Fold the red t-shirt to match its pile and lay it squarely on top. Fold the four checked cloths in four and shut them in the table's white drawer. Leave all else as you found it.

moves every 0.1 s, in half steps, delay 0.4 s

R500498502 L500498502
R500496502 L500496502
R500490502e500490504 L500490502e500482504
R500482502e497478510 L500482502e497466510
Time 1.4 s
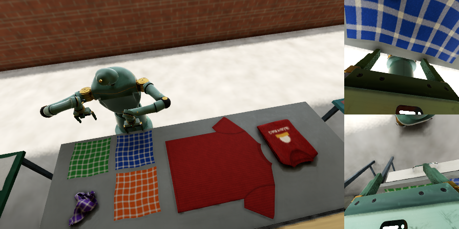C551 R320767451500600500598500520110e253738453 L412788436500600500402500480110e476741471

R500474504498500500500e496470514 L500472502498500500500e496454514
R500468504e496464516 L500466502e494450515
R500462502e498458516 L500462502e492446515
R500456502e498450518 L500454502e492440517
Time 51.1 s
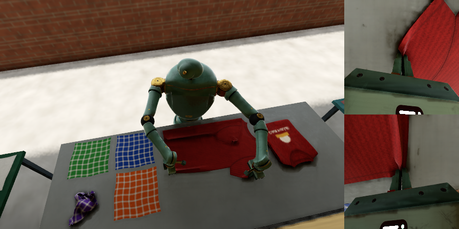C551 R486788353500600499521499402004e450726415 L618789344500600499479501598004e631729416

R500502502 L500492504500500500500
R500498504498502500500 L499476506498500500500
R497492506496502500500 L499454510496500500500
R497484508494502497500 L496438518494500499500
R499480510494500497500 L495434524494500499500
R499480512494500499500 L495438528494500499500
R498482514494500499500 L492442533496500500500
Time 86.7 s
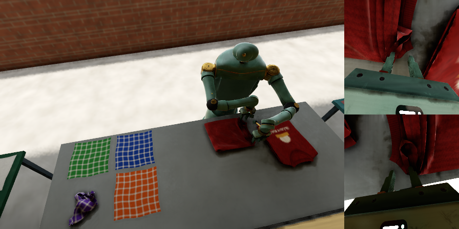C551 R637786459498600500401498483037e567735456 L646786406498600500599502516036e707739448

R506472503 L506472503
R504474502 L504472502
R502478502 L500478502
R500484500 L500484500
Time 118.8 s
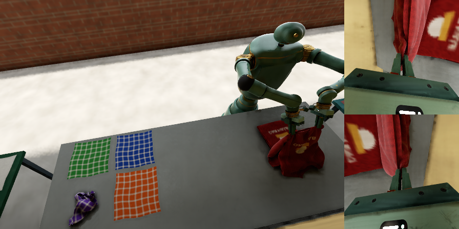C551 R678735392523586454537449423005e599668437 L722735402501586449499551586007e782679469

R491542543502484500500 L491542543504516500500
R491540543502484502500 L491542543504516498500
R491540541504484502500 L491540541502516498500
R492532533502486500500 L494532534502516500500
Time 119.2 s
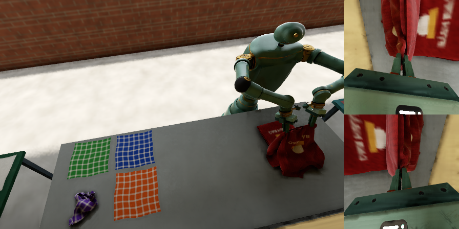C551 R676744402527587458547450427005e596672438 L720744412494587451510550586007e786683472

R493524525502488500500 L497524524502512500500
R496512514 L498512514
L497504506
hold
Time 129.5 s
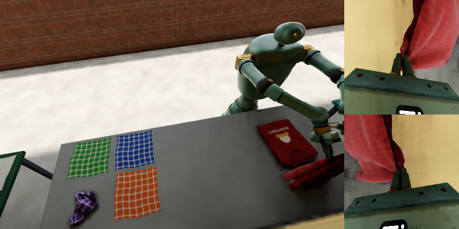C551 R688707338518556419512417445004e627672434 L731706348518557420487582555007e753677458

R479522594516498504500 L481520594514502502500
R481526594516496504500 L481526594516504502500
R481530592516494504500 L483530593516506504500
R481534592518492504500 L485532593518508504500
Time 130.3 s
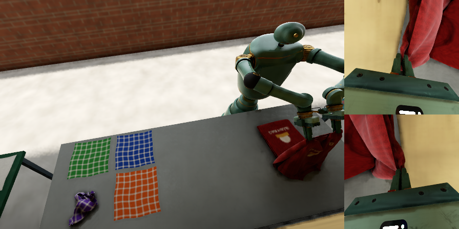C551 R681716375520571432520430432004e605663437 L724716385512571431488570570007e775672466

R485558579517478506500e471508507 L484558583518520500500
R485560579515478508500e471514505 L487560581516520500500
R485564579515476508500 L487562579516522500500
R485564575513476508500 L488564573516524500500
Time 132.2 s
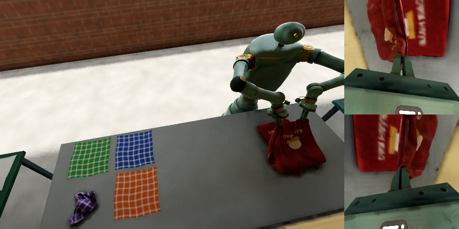C551 R674747414530588462555452432004e591672440 L717747425490587452519549585007e790683475

R492540537506484505500 L494540536506516499500
R494540536506482505500 L494540538506516499500
R492540535506482505500e502514498 L494540536506516499500
R492542533504484504500e504514496 L494542534504516498500
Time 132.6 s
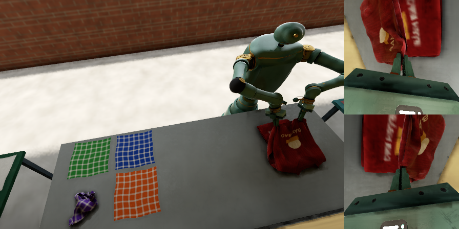C551 R673753420531589467561454435004e590675439 L716753430487589456525546585007e791687476

R492542533504484504500 L494542534504516496500
R492544533504484504500 L492544531506516497500
R493540529504484504500 L493540529506516497500
R493534525504486504500 L495534526504514498500
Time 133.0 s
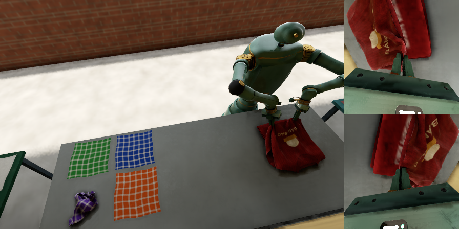C551 R671763427532591474571459442004e590679439 L715763438483591462537542583007e792692477

R496524518502490502500 L496524518502510498500
R499514510502494502500 L499514510
L500504504500502500500
L500500502
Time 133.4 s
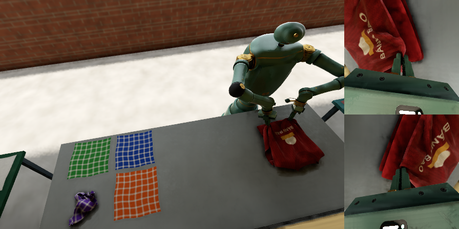C551 R670771433532592479577462449004e591683438 L714771443481592467546538580007e792697478

hold
hold
hold
hold
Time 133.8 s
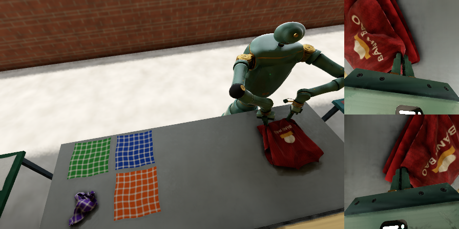C551 R670773434532593481579463451004e592684438 L714773445480593468549538579007e792699478

L500500500
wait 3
R497500506 L499500506502500498500
R495502511500500502500 L499502512
R494504519 L496504520504502498500
R493504523502500504500 L497504524504502498500
R494504521 L497504522504500496500
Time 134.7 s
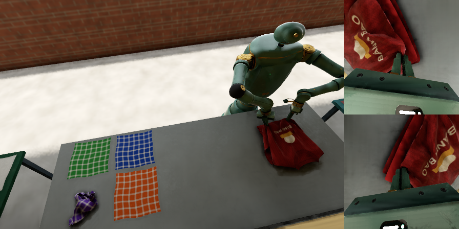C551 R670773434532593481579463451004e592684438 L714773445480593468548538579007e791699478

R494504515 L498502518
hold
L500500504
R500500502
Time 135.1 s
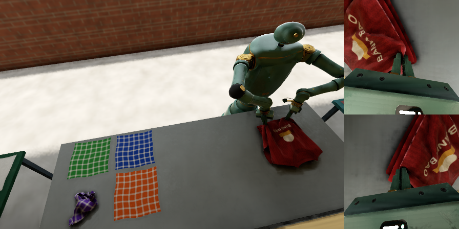C551 R668774438530594481580465451004e592685438 L713774449482594471549535580007e791699477

hold
R500500502502500502513 L500500502502500500511
R498498504503500506500 L502500504504500498500
R496498504505500511515 L504498504509500495514
R489500507510500517500 L509500511515500490500
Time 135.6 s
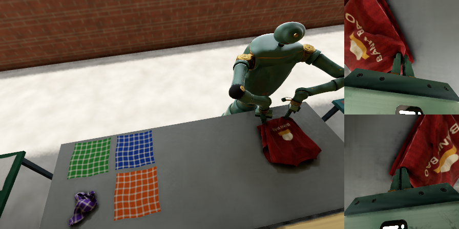C551 R668775439530594481580465451004e592685438 L713775450482594471549534580007e790699477

R483504510515500524509 L512502517522500484509
R474506513515500526500 L517506526526500483500
R470506519515500526500e519496494 L521506531526500485500
R468504518512500519500e506502499 L522506533519500488500
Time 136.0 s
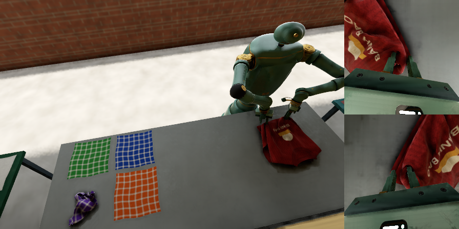C551 R667775440525596484581471450032e595683437 L713775451484596475550529582031e789697476

R467504520509500513500e496502502 L522504533513500491500
R468502518505500511500e490498503 L522502533511500495500
R470500519505500509500e479508506 L521500531509500495500
R472496513503500506500e473508507 L521494527
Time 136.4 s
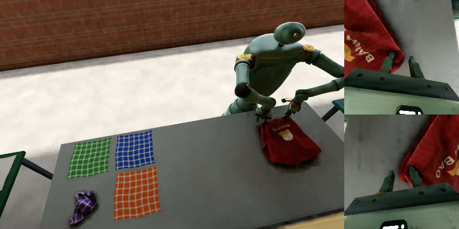C551 R662776443508600496585491448041e599681435 L717776456495600492552509585041e786694472

R473490511502500504500e473502509 L520488522504500496500
R477480509 L518480518
R483472506 L513474514
R485468504 L511470511
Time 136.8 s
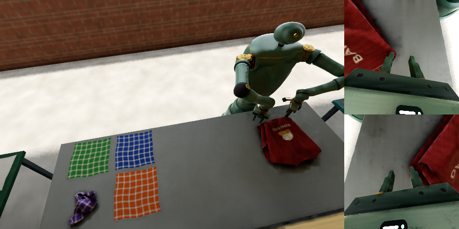C551 R655776447500600500585500448041e595682437 L722776463499600499552501585040e789692474

R488468503 L509468509
R490468503 L507466509
R492468503 L507466507
R492466503 L507466505
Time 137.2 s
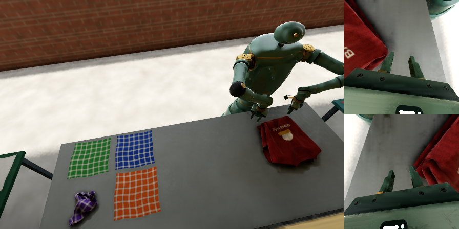C551 R651772448500600500585500448041e590679439 L725772466500600500552500585040e792688477

R492466501 L507468507
R492474501 L506474505
R494480501 L504480502
L502490502
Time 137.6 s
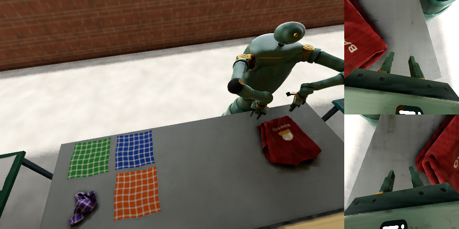C551 R649764449500600500585500448041e587674441 L727764467500600500552500585040e794683479

hold
R500500500
hold
hold
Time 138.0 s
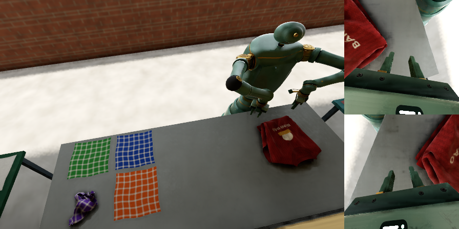C551 R648760449500600500585500448041e585671442 L728760468500600500552500585040e795680480

hold
R500482498 L503482494500496500500
R503462492500496500500 L504462484500488500500
R506440485500494500500 L507438473500480500500
R508426479500492500500 L508426463500474500500
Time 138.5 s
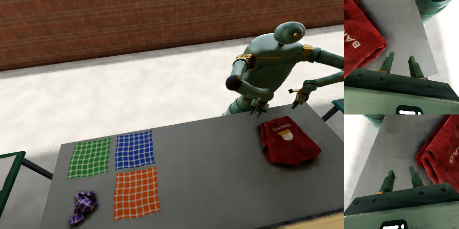C551 R648760449500600500585500448041e585671442 L728760468500600501552499585040e795680480

R511422475500492500500 L511422453500472500500
R513424475500492500500 L512424449500472500500
R517428472500492500500 L513426443500470500500
R518432470500490502500 L511432439500470500500
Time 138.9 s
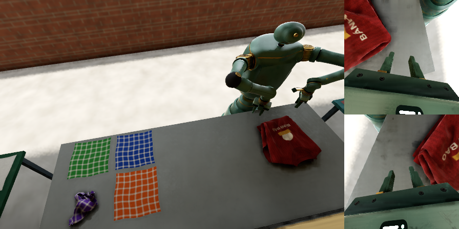C551 R649749446500600500587500451041e583664445 L729749463500600500541500591040e796672482

R520436468500490502500 L512436433500470500500
R522440466500492500500 L512442429498470498500
R524446465500492500500 L511446425498470498500
R526450465500492500500 L509450423500470500500
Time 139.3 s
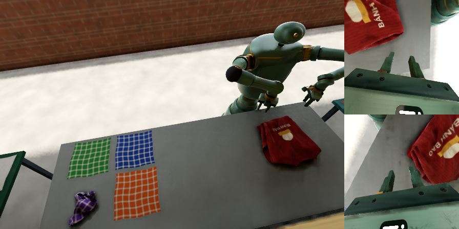C551 R652733441500600500590500457041e584656448 L732733451499600500521500598040e795662484

R528456463500492500500 L509456419500470500500
R530460465500492500500 L509460419498472500500
R526470471 L506470432498478500500
R518480480498496500500 L504480452498484500500
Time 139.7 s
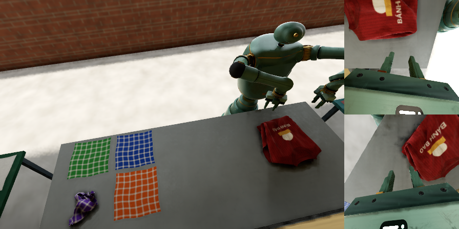C551 R657722433500600500593500463041e588651448 L734722436500600500499500600040e789656482

R509490489 L503492474
hold
R500498502500500500500
R500500502 L500498502
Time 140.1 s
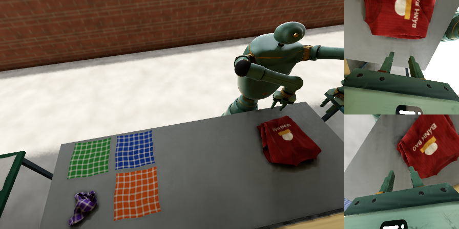C551 R662715427500600500594500467041e594648447 L735715421499600500482500598040e782654477

R498500500500502500500
R491506489500506500500 L504504498
R484514480500514500500 L509512493e498502498
R474524467500522500500 L516522488
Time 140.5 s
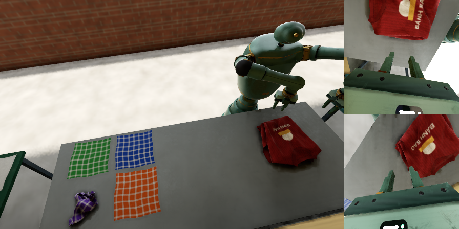C551 R662715427500600500594500467041e595648447 L735715420500600500482500598040e782654476

R467530456500528500500 L520526486
R464532449498532500500e488516497 L522528484
R463534451498532502500 L522528484500498498500
R463534451498532500500 L522528484
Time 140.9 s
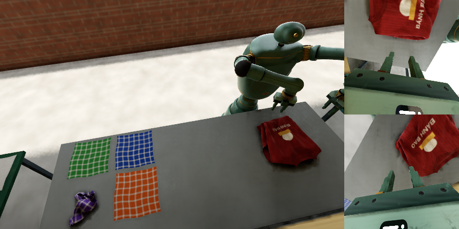C551 R659718423500600501591500458041e593650446 L737717419500600500482500598040e782655476

R463534451500532500500 L522528484
R464534449500532500500 L522528484
R466532450498530500500 L524528485
R463534451498532502500 L524528485
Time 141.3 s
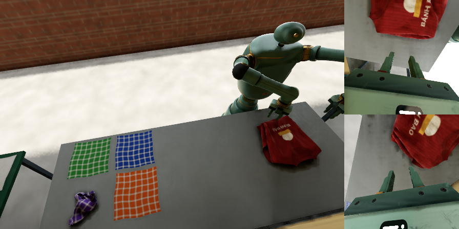C551 R651726411500600500577500436041e590654445 L742724415500600500481500598040e783659475

R463534451498532502500 L522528484
R463532451498532500500 L522528484
R463532451498532500500 L522528484
R463532451498532500500 L522528484
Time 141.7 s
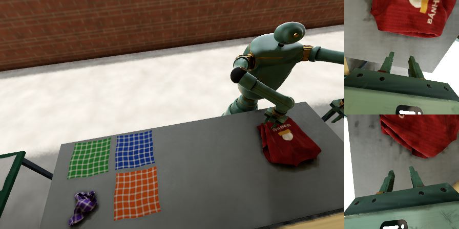C551 R644732402500600501563501422041e589660444 L746729412500600500481500598040e783664473

R463534451500530500500 L522528484
R464534449500530500500 L522528484
R465532452498530502500 L520526484
R472526461498526502500 L516522488
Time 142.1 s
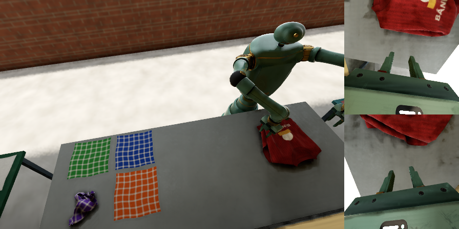C551 R637739391500600500543500410041e589665442 L751736408500600500481500598040e784669472

R479518473498518500500 L513514491
R489508487498510500500 L506508497
hold
hold
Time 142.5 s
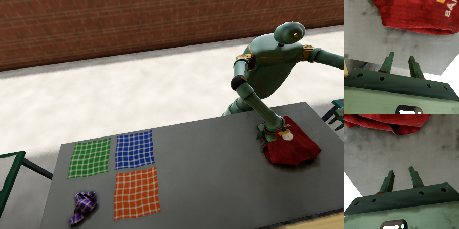C551 R629746381500600501523501403041e592671439 L755741405500600500481500598040e783673471

hold
hold
hold
B494497500
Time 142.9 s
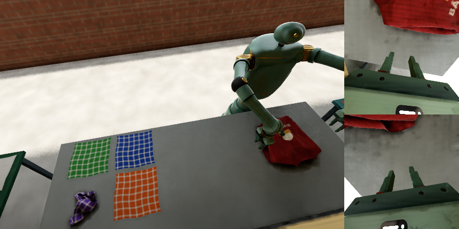C551 R628747379500600500519500402041e593672439 L756742404500600500481500598040e783674471

B483490500
B471483499
B463478499
B458476499
R500500500 B457475499
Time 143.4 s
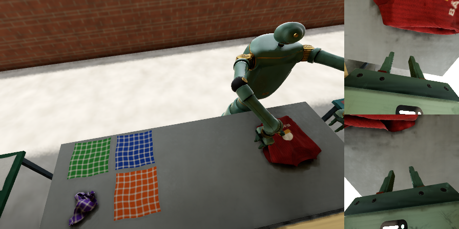C551 R627748381500600501519501402041e590672441 L754743406500600500481500598040e781674473

B461477499
B468481499
B479488499
L504502498 B491495499
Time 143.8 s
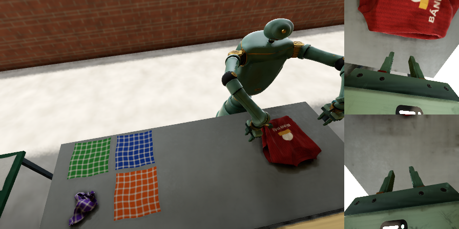C551 R613747397500600500518500402041e578672456 L740742421500600500481500598040e768674487

hold
L504502496502500500500
hold
hold
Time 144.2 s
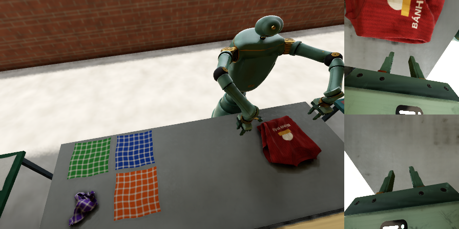C551 R605747405500600500518500402041e570672464 L733742429500600499481501598040e761674495

hold
hold
hold
R500496502 L500496502
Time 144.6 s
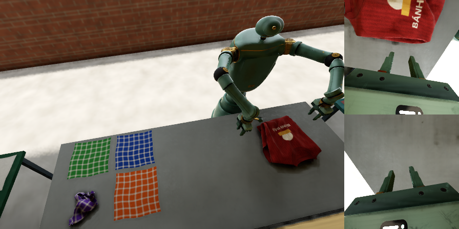C551 R605747405500600500518500402041e570672464 L733742429500600500482500598040e760674495

Re496502500 Le502502500
Re494506499 Le506506501
hold
R498496500e492510499 L498496500e506512499
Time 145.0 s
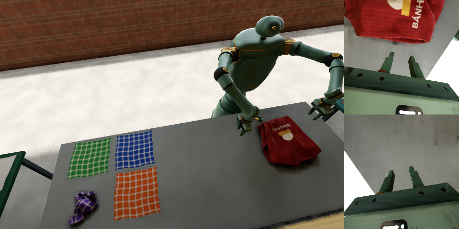C551 R605747405500600500518500402041e570672464 L733742428500600500482500598040e760674495

Re490514499 Le508514499
Re488520499 Le510520499
Re490516499 Le510516499
Re492518499 Le508520497
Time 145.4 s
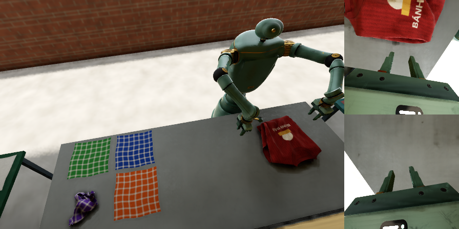C551 R605747404500600500518500402041e569674464 L733742428500600500482500598040e762675495

Re492522497 Le508520497
Re492522499 Le508518497
R500500500e492522497 Le508520497
Re494518497 Le508518497
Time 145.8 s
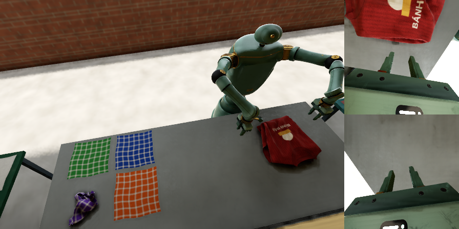C551 R605747405500600500518500402041e567678464 L733742429500600500482500598040e764680494

Re496516498 Le504516496
Re496518498 L500500500e504516496
R500502500e494522497 L500502500e504518498
Re496516498 L500502500e502514498
